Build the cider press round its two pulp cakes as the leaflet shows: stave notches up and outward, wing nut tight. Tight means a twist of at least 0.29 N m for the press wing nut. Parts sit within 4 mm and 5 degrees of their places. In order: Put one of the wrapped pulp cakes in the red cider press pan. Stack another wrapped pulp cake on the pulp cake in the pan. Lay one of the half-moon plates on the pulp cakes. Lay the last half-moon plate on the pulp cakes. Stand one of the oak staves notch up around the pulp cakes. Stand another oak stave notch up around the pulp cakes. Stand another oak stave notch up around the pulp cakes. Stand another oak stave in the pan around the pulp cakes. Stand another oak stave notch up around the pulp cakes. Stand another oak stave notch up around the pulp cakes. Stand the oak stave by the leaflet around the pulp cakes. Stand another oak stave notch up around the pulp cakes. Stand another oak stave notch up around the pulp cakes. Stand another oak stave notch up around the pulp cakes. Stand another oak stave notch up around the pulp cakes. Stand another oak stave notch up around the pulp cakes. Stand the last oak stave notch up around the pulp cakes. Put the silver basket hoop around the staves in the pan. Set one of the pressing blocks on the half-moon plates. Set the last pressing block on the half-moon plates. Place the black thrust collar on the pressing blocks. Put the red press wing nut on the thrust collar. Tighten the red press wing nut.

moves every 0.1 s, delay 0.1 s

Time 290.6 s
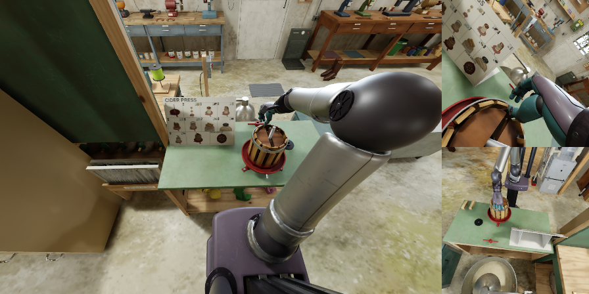C554 R553631387503600501467500594013t515532624i524560625m506561625r490541565l479539560e550533287

R500463498500496500500
R511458495500492501500
R531463487499487502500
R553474480499482502500t500488500i500513500m500512500
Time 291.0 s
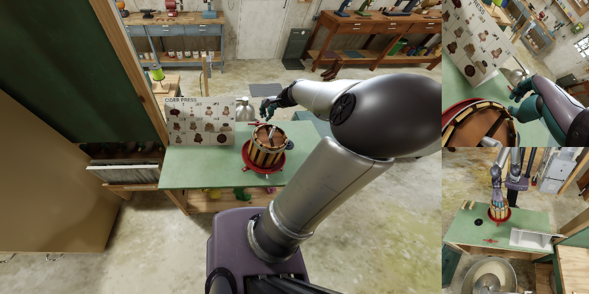C554 R553622387503600501464500593013t515532624i524560625m506561625r490540566l479539560e548532284

R567486475499479503500t500486500i500514500m500514500
R574494473499478503500i500512500
R576498472499478503500
R576499471498478502500
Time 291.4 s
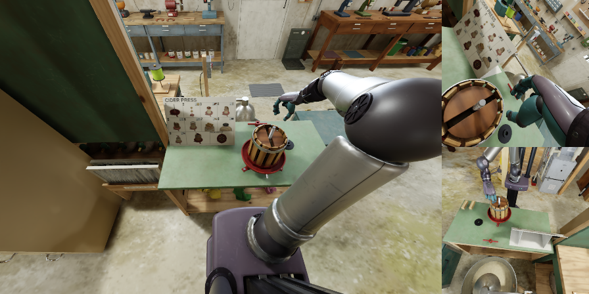C554 R574616379501600500443500582039t515520624i524574625m506574625r490540566l479539560e558534285

R576500471498478502500
R575505471498478502500
R573514472498478502500
R567528474498478502500
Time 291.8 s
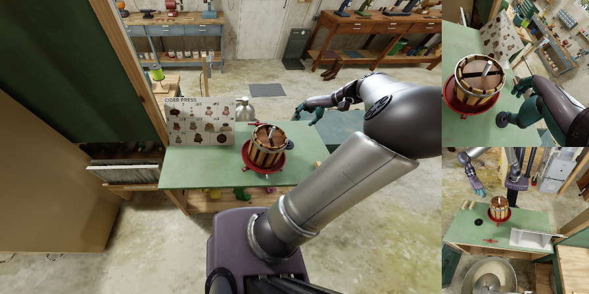C554 R595616372499600499427500568041t515518624i524574625m506575625r490540566l479539560e568539289

R559543477498477501500
R551555480498477501500
R543563483497477501500
R539567485497478501500
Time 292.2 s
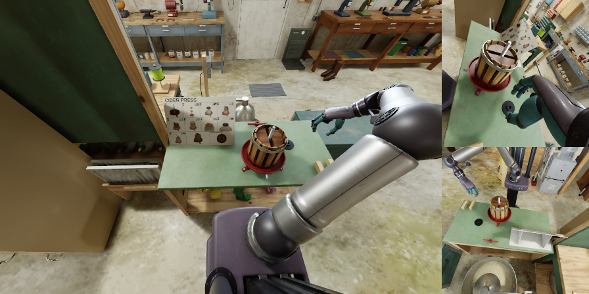C554 R615627365498600496412500548041t515518624i524574625m506575625r490540566l479539560e585551295

R536569486497478501500
R535569486498478500500
R535569486498478500500
R533566486498479500500
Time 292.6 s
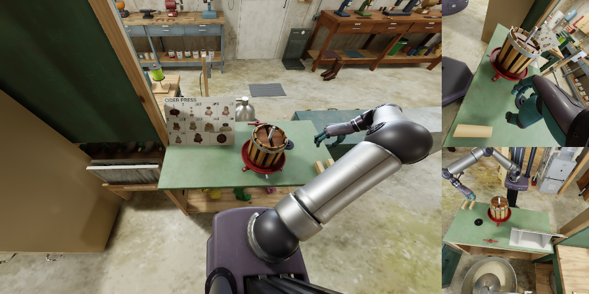C554 R629652359498600492402500522041t515518624i524574625m506575625r490540566l479539560e600573304

R530561487498481500500
R524550489498485499500
R518538492499490499500
R512525494499494499500
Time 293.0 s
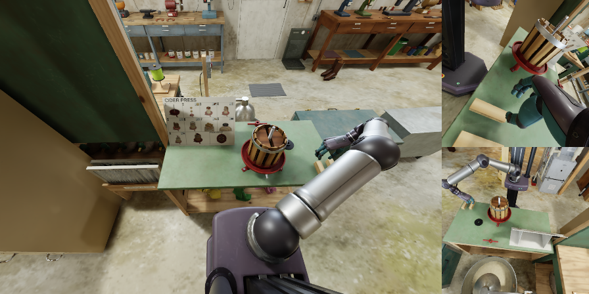C554 R638669356499600490400499504041t515518624i524574625m506575625r490540566l479539560e605588309

hold
hold
hold
hold
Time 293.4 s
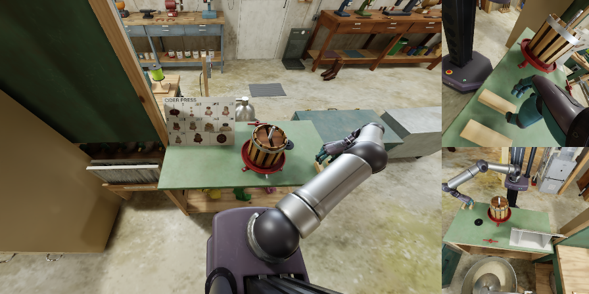C554 R641675355500599489400500498041t515518624i524574625m506575625r490540566l479539560e606595310

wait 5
R498499500
hold
hold
R498506499
R498513498501501500500
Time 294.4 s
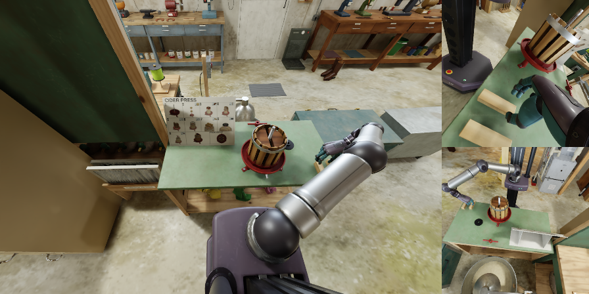C554 R641676355500599489400500498041t515518624i524574625m506575625r490540566l479539560e606595311

R497523498
R498526498
R498524499
R499518499t500505500i500495500m500495500
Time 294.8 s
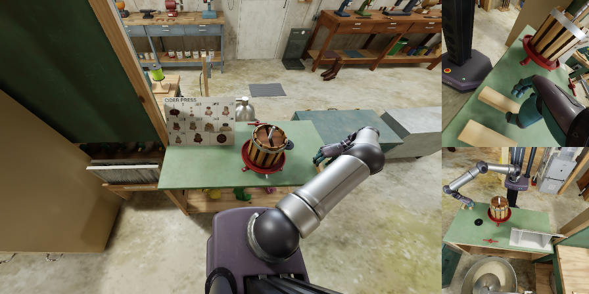C554 R640682355500599490400500499041t515518624i524574625m506575625r490540566l479539560e607598311

R499511499
R499506499t500505500i500495500m500495500
Rt500504500i500495500m500495500
Rt500504500i500495500m500495500
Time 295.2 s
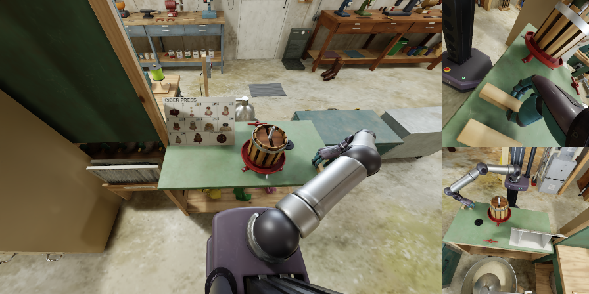C554 R640686355500599490400500499030t515524624i524569625m506569625r490540566l479539560e607601311

Ri500495500m500495500
Rt500503499i499498499m500498499
Rt501515496i499494498m500494497r500500498l500500498
Rt502525492i498489496m500489495r500500497
Rt503528491i498487496m500488495l501500497
